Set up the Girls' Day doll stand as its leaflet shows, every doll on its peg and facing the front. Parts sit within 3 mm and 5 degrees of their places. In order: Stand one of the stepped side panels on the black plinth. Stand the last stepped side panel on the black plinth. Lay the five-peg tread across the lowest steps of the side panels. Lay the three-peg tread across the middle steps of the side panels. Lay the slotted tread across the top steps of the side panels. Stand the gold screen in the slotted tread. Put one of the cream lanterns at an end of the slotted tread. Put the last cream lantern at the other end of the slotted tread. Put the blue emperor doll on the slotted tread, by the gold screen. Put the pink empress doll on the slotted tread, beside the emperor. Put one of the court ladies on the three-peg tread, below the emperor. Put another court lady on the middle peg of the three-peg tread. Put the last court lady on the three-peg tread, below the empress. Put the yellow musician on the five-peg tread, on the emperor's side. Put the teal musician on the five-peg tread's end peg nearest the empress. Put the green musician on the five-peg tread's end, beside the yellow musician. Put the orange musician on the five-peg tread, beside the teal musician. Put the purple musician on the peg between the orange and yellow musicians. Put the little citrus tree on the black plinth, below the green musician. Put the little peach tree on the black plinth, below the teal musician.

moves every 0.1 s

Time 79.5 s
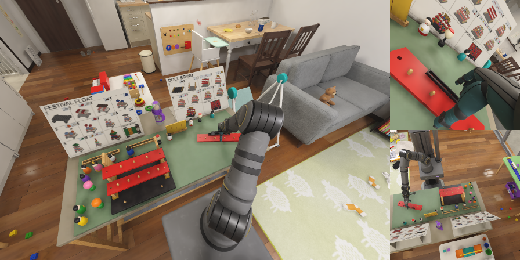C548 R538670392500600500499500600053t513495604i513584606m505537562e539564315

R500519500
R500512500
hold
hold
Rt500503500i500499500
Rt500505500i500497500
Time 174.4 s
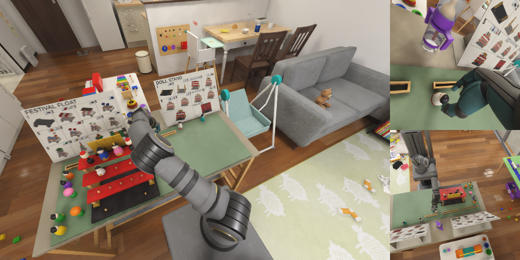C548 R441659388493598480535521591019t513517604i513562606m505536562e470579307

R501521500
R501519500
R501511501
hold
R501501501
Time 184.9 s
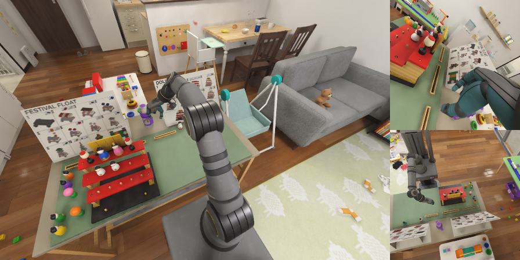C548 R450623389494600499400494500020t512517605i513562605m505537562e503562320

R538527549501521507500
R536531547502520506500
R535534545502519506500
R532539541502518506500
R528543536502516505500
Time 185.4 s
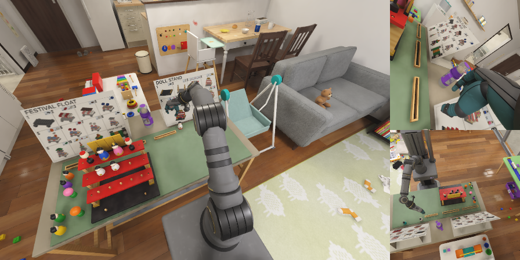C548 R466638411484599504406484530020t512517605i513562605m505537562e508571330

R522544528502513504500
R516542520502509502500
R509536512502505501500
R505529506501503501500
R502518502
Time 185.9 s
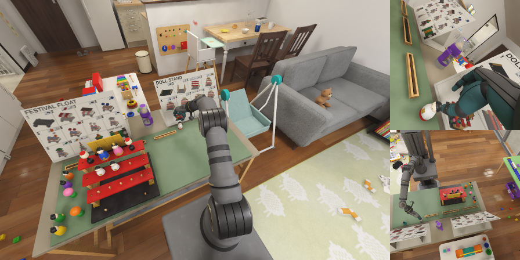C548 R472655419481598509412479542020t513517605i513562605m505537562e512581336

hold
hold
hold
R500508500
R501517500500499499500
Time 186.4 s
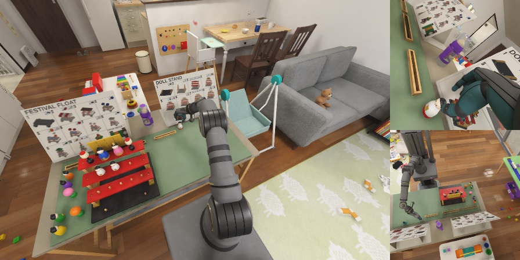C548 R472659419481598509412479543020t513517605i513562605m505537562e512582337

R501522500
R501519500
R500512499
hold
hold
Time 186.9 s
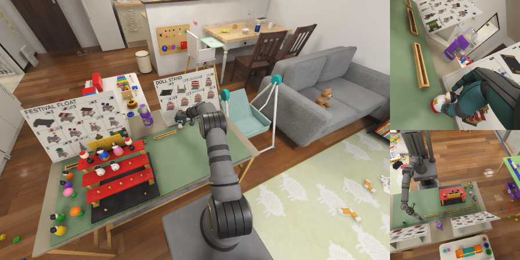C548 R473665419482598509412480542020t513517605i513562605m505537562e512586339

Rt500504500i500497500
Rt500506500i500495500
Rt500506500
Rt500506500i500495500
Rt500505500i500495500
Rt500505500i500495500
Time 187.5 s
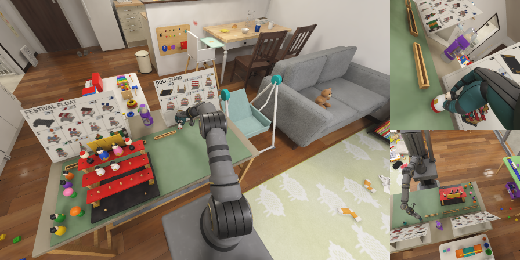C548 R473665419482598509412480542010t513524605i513556606m505537562e512586339

Rt500503499i500498499
Rt501507498i501494498m500500498
Ri501493498m500500497
Rt500508498i501492498
Rm500500497
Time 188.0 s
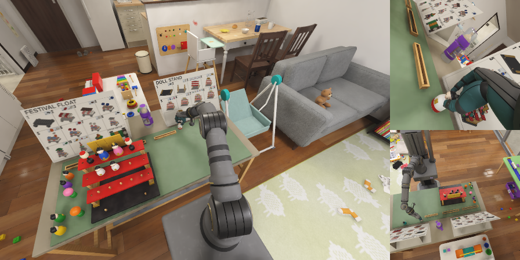C548 R473665419482598509412480542008t513525605i513555605m505537560e512586339

Rm500500497
hold
hold
R501489500t501507498m500500497
R500478499
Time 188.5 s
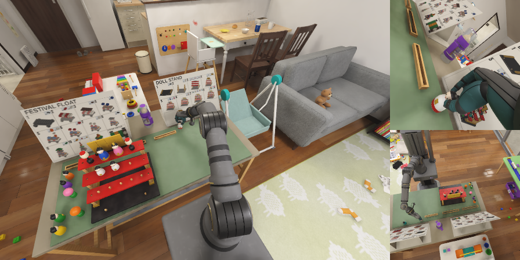C548 R473664419482598509412480542008t512525605i513555605m506537556e512586339

R497469495
R492465488500499500500e493472486
R486461478500498500500
R480457468500497500500
R476456461500497500500
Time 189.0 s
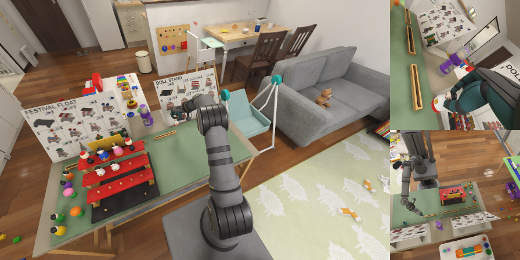C548 R467647411481598509411479540008t513525605i513555605m506537554e510573331

R474457457499496500500
R473460456499496500500
R472462455499496500500
R472464454500496500500
R471465453500496500500
